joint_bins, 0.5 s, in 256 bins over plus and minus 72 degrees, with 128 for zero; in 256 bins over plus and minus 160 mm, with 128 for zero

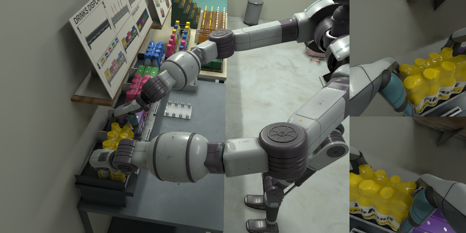R joints 89 -5 -87 55 42 -59 78, 862 295 229, 3 25 -97, 100 -5 2, 79, tips 19 -10 153, 22 124 154, 9 55 84. L joints 98 55 -103 63 114 -34 -2, 863 479 226, -1 -29 -96, -100 4 0, 81, tips 20 10 153, 21 -127 153, 9 -55 84. Torso joints 535. Base. Camera 562 1095 1089, 8 -74 -67, -99 -15 5

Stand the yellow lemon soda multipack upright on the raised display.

128 128 128 128 128 128 128 182 129 128 128 128 129 127 128 127 134 128 128 128 128 128 128 128 183 129 130 128 128 128 128 128 130 132 128 128 128 128
